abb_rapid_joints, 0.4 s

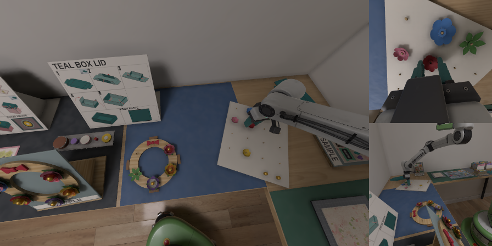R joints 32 83 -119 94 80 -62 27, 864 56 29, 0 0 -100, 64 -77 0, 36. Torso joints 478. Base. Head 29 66. Camera 495 223 574, 36 20 -91, 48 -88 0
MoveAbsJ [32.2,83.1,-119.0,94.5,79.8,-62.0,26.6], vmax, fine, tool0;
g_MoveTo 36.0;
Set_torso [478.3];
Set_base [0.0,0.0,0.0];
Set_head [28.5,65.8];

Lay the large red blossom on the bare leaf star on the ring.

MoveAbsJ [33.0,86.8,-118.2,104.2,79.2,-63.8,35.1], vmax, fine, tool0;
g_MoveTo 33.0;
Set_base [0.0,-0.1,0.0];
